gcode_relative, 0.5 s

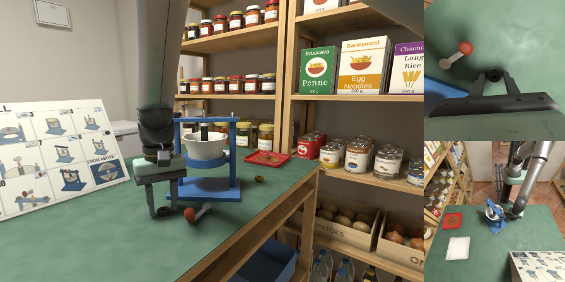R 579 -75 22, 0 0 -100, 41 91 0, 42. Base. Camera 166 212 292, 65 -73 -22, -75 -66 -2

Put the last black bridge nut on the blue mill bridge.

G91 G1 X0.0 Y-0.1 Z-6.3 A0.0 B0.0 C0.0 S1.9
